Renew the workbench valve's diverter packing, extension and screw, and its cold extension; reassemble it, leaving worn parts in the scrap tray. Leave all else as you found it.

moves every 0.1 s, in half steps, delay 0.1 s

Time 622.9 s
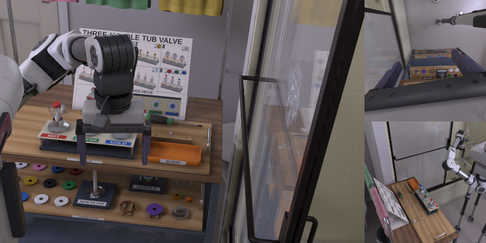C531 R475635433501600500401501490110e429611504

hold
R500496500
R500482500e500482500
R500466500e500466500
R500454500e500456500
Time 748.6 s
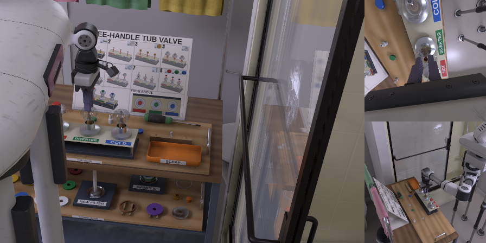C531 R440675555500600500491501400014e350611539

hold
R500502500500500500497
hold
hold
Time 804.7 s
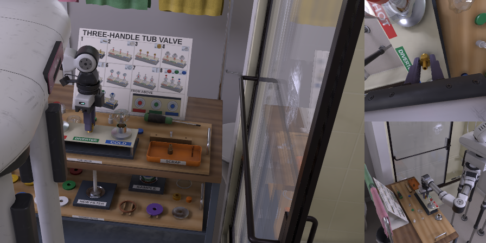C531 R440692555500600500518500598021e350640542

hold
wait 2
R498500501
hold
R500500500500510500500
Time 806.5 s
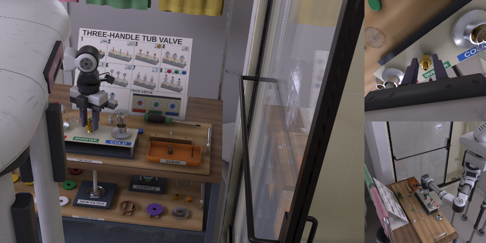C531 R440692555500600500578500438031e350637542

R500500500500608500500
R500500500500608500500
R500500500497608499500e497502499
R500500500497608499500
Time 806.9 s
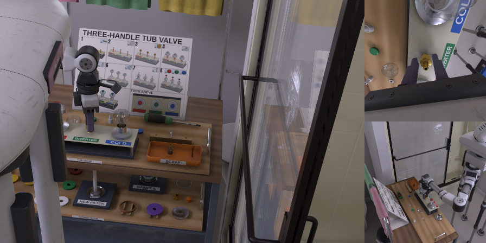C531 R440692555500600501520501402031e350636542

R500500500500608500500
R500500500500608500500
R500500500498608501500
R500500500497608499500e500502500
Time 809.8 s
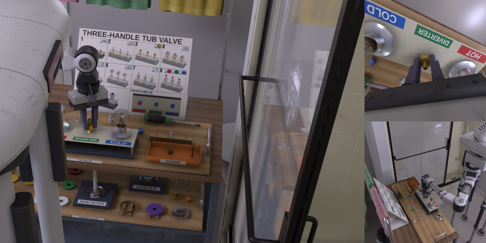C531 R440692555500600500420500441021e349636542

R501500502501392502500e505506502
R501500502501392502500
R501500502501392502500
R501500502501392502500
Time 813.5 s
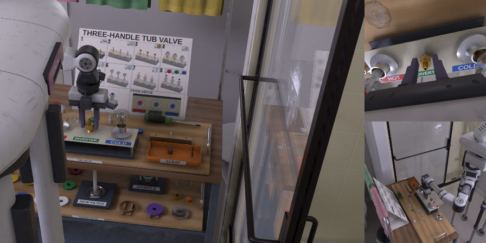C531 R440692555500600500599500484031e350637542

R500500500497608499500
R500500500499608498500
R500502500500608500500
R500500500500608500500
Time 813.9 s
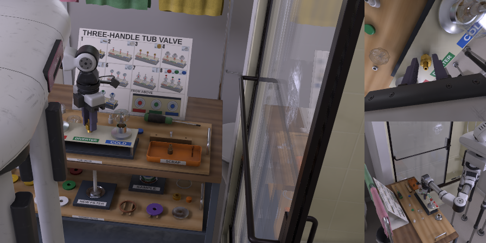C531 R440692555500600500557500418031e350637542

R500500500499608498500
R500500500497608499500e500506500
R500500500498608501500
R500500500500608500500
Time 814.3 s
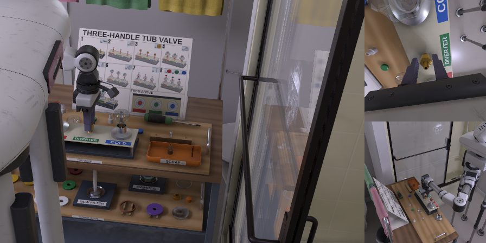C531 R440692555500600500470500405031e350637542

R500500500499608498500
R499500498499608498500
R500500500500608500500
R500500500500608500500
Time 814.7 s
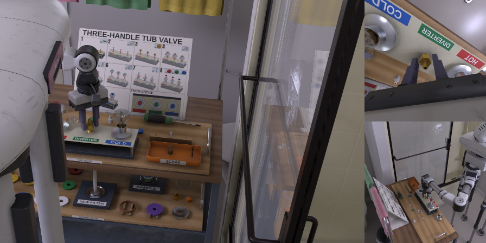C531 R440692555500600500415500447031e349636542

R500500500498608501500
R500500500498608501500e498504501
R500500500500608500500
R500498500499608498500
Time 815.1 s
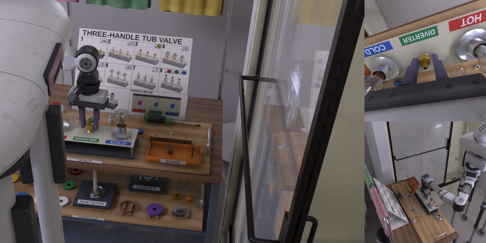C531 R440693555500600500403500524031e350635542

R500498500500580500500
R500500500500536500500
hold
R500502500500500500485
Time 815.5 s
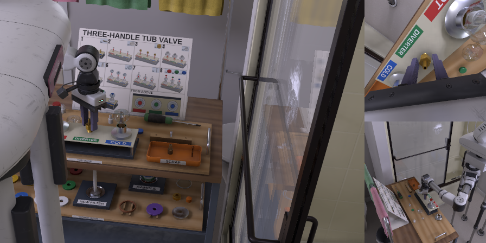C531 R440692555500600500424500565031e350635542

hold
R500500500
hold
hold
R500500500500472500494
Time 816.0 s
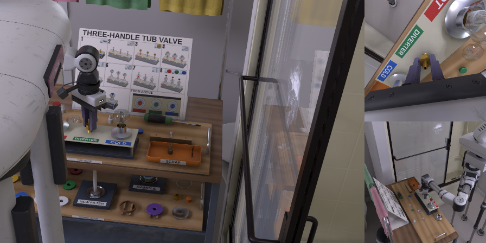C531 R440692555500600500424500565021e350635542

R500498500500430500500
R500498500500402500500
R500498500500392500500
R500498500501392502500
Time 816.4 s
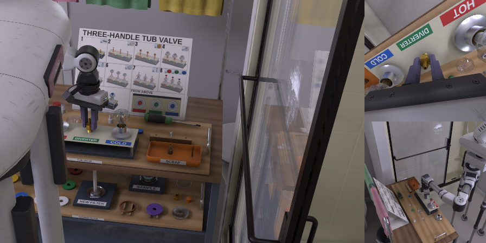C531 R440692555500600500404500527021e349635542

R500498500501392502500
R500498500501392502500
R500498500501392502500
R500498500501392502500
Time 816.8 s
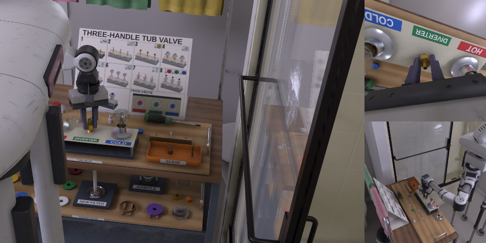C531 R440692555500600500420500441021e349633542

R501498502501392502500
R501498502501392502500
R501498502501392502500
R501498502501392502500
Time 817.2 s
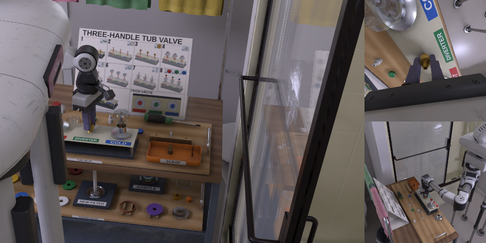C531 R440692555501600500477500403021e349632542

R501498502501392502500
R501496502501392502500
R501496502501392502500
R501496502501390502500
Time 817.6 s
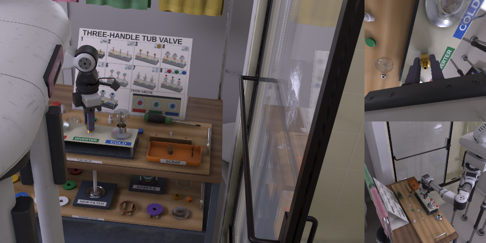C531 R440692555501600500554500416021e349629542

R501496502501390502500
R501496502501392502500
R501496502501392502500
R499496503499392503500
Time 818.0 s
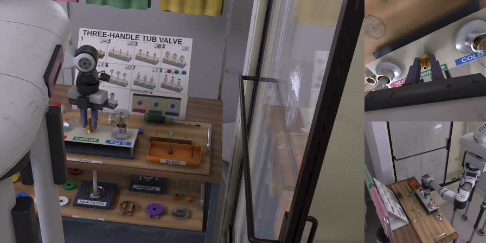C531 R440692555501600500598499481021e349627542

R499496503499392503500
R501498502501392502500
R501500502503392501500
R500500500501392502500
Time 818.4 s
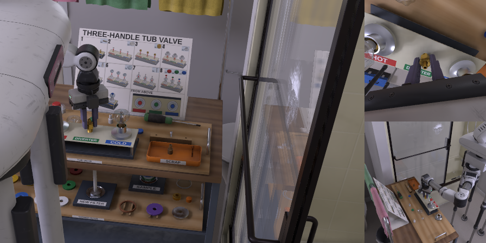C531 R440692555500600500582500558021e350624542

R500500500501392502500
R500500500500420500500
R500498500500464500500
hold
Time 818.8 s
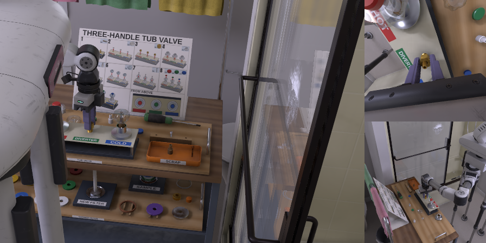C531 R440692555500600500522500597021e351621541

hold
R500500500500500500500
hold
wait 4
R500482500
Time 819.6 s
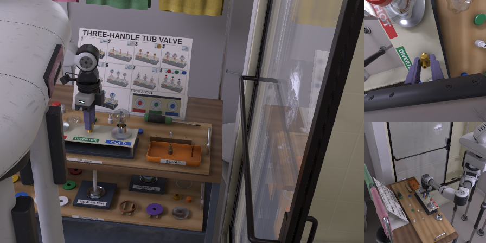C531 R440691555500600500519500598021e351620541

R500462500
R500450500
R500450500
R500450500
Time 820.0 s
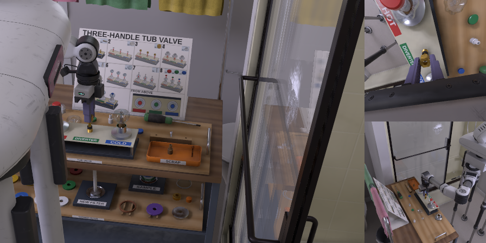C531 R440683555500600500519500598021e350617540

R500454504
R503476525
R507504546
R510532566
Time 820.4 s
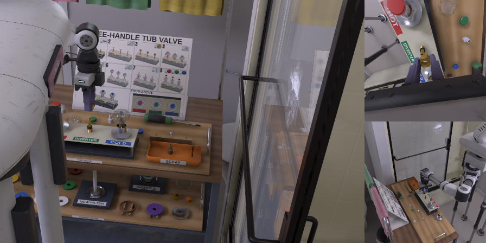C531 R440677560500600500519500598021e352613540

R509550578
R510560575
R509568567e524546522
R506576553
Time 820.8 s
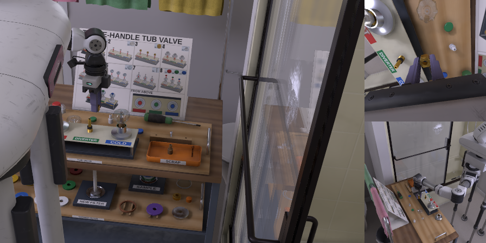C531 R442687574499600499519501598021e356618544

R503578534502500499500
R502564517
R501544506
R501522502
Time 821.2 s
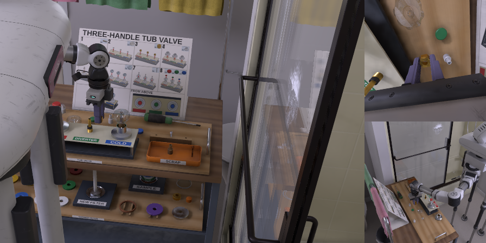C531 R443702580500600500519500598021e360628547

R500508500
hold
hold
hold
R500514500
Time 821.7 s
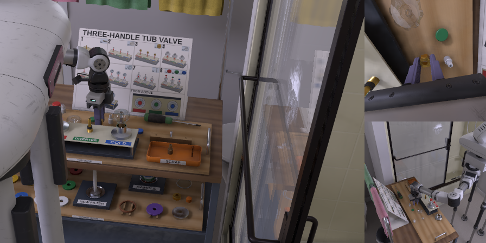C531 R443704580500600500519500598021e360629547

R500526500
R502526499
R502518499
R500510500
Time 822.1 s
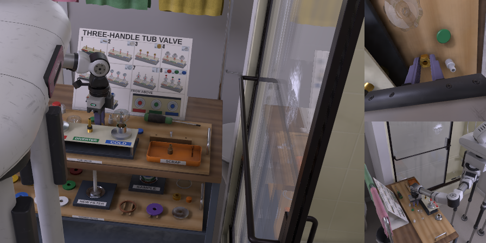C531 R443709580500600500519500598021e360631548

hold
hold
R500500500
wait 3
R500500500500500500510
hold
hold
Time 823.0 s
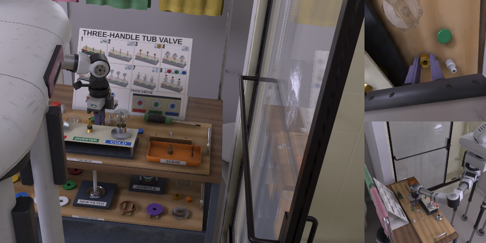C531 R443709580500600500519500598021e360632548

hold
hold
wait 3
R500480500
R500456500
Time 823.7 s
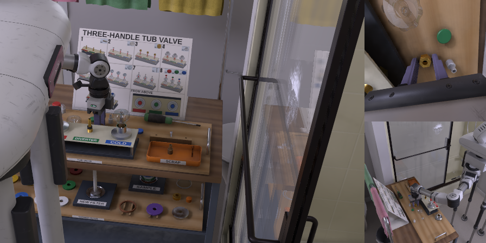C531 R443709580500600500519500598031e360632548

R500430500
R499414498
R498408487500504500500
R497410472500508500500
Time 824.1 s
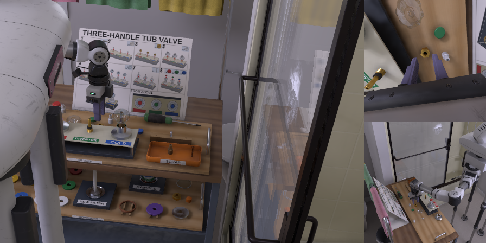C531 R443695580500600500519500598031e359624547

R493426450500514500500
R490448429498522501500
R489472419498526501500
R489490419500524500500e471498483
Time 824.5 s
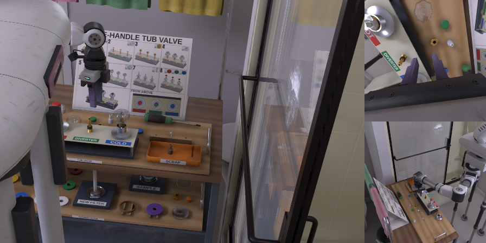C531 R442678568500600500531500595031e354614542

R490500434500518500500
R493502454497514499500
R497502477
hold
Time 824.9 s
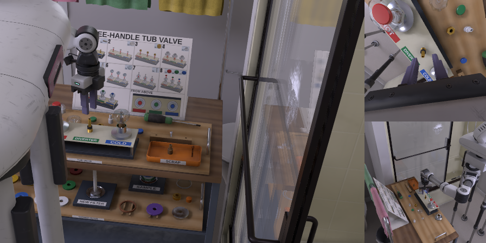C531 R440678556500600500543500591031e350615540

hold
hold
hold
R500520500
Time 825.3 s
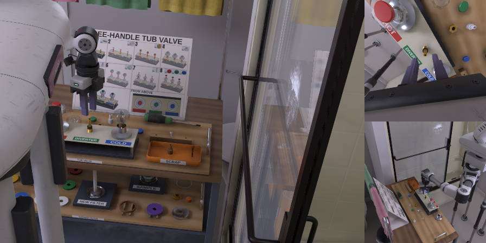C531 R440678555500600500543500590031e350615540

R500540500
R500550500
R501550502
R500544500
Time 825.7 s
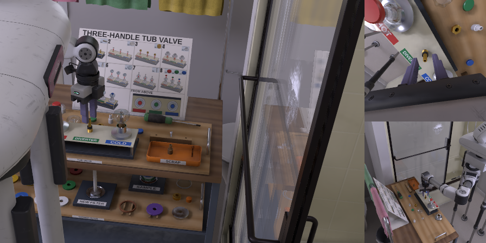C531 R440686555500600500543500590031e350618541

R500534500
R500520500
hold
hold
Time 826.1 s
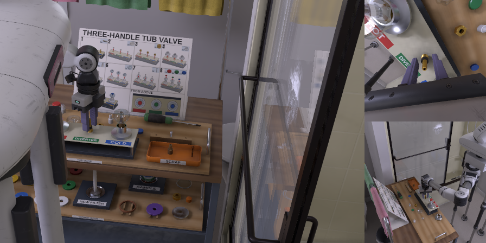C531 R440693555500600500543500590031e350622541

R500498500500500500497
hold
R500500500
hold
R500500500500500500497
hold
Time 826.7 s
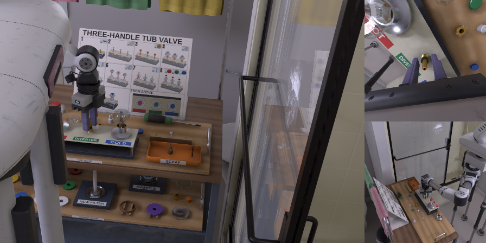C531 R440692555500600500543500590028e350622541

R500500500500500500497
hold
R500500500500500500497
hold
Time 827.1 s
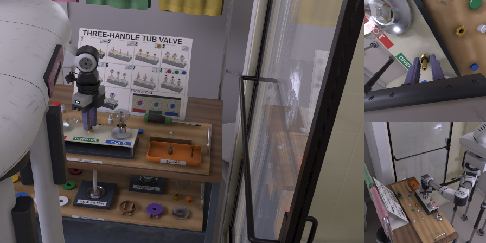C531 R440692555500600500543500590023e350622541

R500500500500500500497
hold
R500500500500500500497
hold
